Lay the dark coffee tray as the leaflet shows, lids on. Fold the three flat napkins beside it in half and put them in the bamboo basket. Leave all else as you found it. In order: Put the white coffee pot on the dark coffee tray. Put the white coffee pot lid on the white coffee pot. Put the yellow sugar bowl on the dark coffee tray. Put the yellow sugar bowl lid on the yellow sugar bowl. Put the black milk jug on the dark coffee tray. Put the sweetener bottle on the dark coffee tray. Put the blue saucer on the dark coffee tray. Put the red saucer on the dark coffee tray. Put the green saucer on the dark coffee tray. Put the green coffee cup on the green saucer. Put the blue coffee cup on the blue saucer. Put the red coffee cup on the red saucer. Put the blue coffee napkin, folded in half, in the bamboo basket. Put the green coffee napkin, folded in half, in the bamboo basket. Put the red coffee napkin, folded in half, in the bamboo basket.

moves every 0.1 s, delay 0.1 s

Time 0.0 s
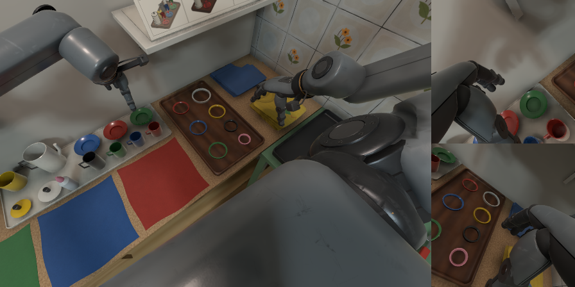C560 R540610344499600500446499584096t517487622i529606624m506607625r482607621e596500279 L431605354500600500555500416096t517513622i529394623m506393625r482393621e394547259 E467560

hold
E503490
E512465
E523431
E533402
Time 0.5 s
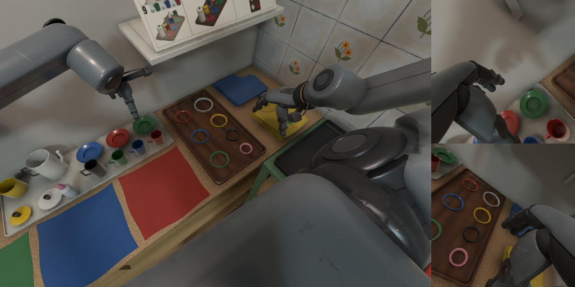C556 R543611342499600500448499585096t517487622i529606624m506607625r482607621e597501275 L434606354500600500553500415096t517513622i529394623m506393625r482393621e394549261 E469555

E538387
E537391
E529414
hold
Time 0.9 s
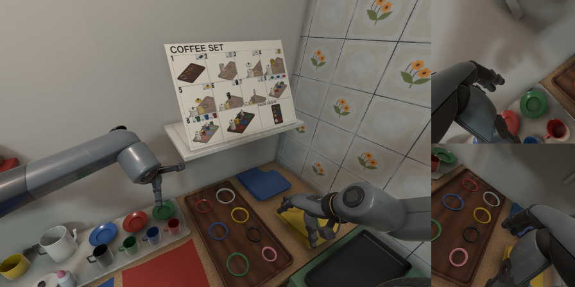C530 R559621330499600501462499592096t517487622i529606624m506607625r482607621e602510255 L453616358500600500539500408096t517513622i529394623m506393625r482393621e400558272 E478529

hold
hold
hold
hold
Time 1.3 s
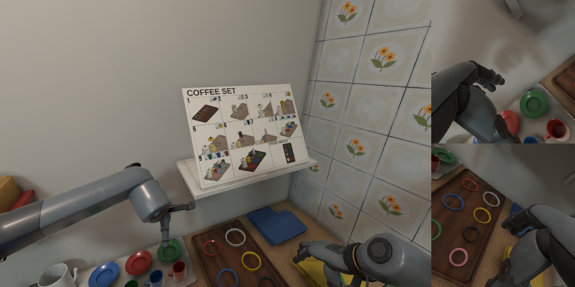C522 R563623327499600501466499594096t517487622i529606624m506607625r482607621e604513250 L459618360500600500535500406096t517513622i529394623m506393625r482393621e402561276 E480522

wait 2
E504501
E521508
E550521
E584536
E614550
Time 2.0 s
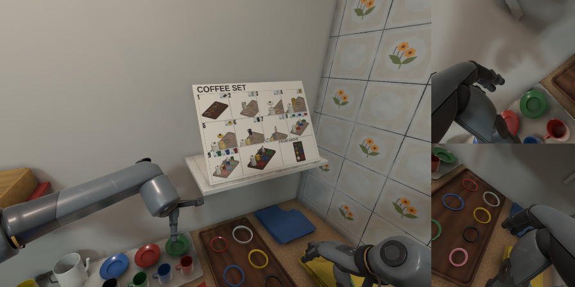C524 R571623322499600501473499596096t517487622i529606624m506607625r482607621e605512243 L469618363500600500528500404096t517513622i529394623m506393625r482393621e406560283 E484524

E634558
E642561
E635558
E615550
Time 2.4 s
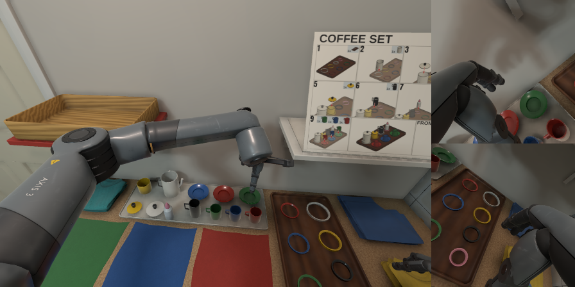C537 R609618275500600501525499597096t517487622i529606624m506607625r482607621e599507189 L541613361500600500476500403096t517513622i529394623m506393625r482393621e447555324 E515537

E584537
hold
hold
hold
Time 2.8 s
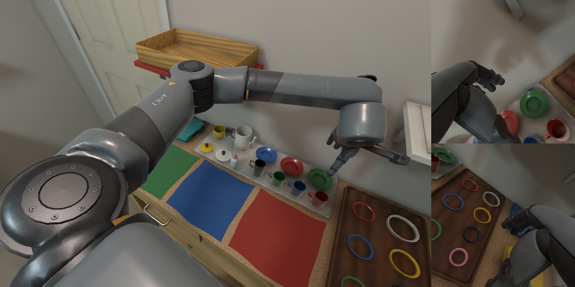C548 R618614229500600501562499578096t517487622i529606624m506607625r482607621e574504155 L592609335500600500439500421096t517513622i529394623m506393625r482393621e490551340 E538547

hold
hold
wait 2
E505500
E524499
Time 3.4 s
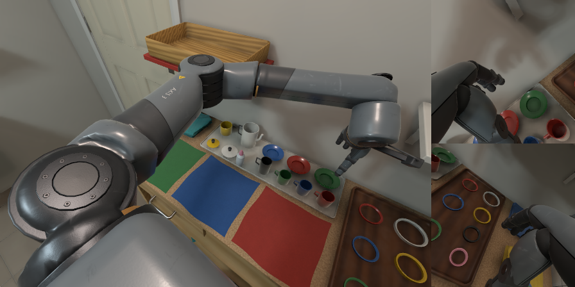C548 R618614226500600501564499577096t517487622i529606624m506607625r482607621e572503153 L594609333500600500436500423096t517513622i529394623m506393625r482393621e493551340 E540548

E555496
E588494
E614492
E626492
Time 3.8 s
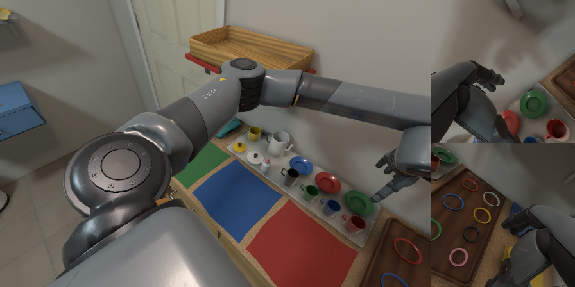C547 R611614190500600501585499553096t517487622i529606624m506607625r482607621e545504134 L621609299500600500416500446096t517513622i529394623m506393625r482393621e527552337 E558547

E620492
E597494
E562496
hold
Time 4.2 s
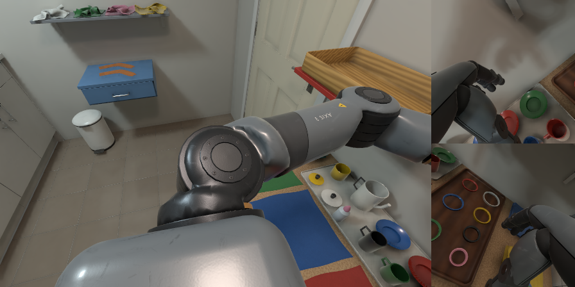C546 R585615148501600501599499514096t517487622i529606624m506607625r482607621e502504124 L639610243500600500401500485096t517513622i529394623m506393625r482393621e569552316 E582545

hold
hold
hold
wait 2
L493500502
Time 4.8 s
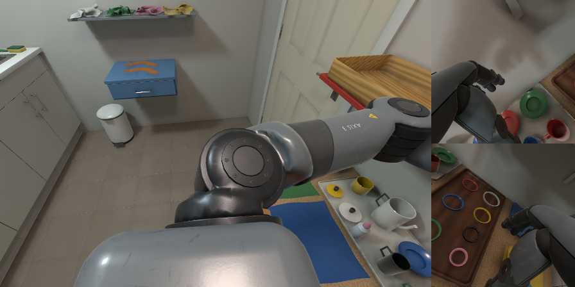C545 R579615142501600500600499507096t517487622i529606624m506607625r482607621e494505124 L639610233500600500400500492096t517513622i529394623m506393625r482393621e574552311 E586545

L484500505
L473500509
L465499511
L460499512
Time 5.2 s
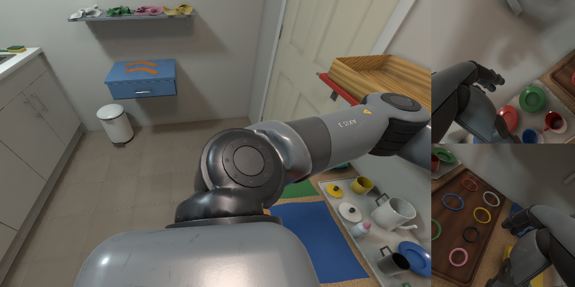C545 R579615142501600501600499507096t517487622i529606624m506607625r482607621e494505124 L633610235500600500400500492096t517513622i529394623m506393625r482393621e572552315 E586545

L458500513
L457500513
L456500513
L456500513
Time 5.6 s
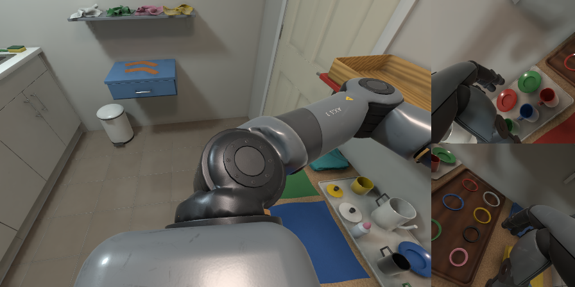C545 R579615142501600501600499507096t517487622i529606624m506607625r482607621e494505124 L615610240500600500400500492096t517513622i529394623m506393625r482393621e567550325 E586545

L458500513
L466499511
L475500508
L487500504
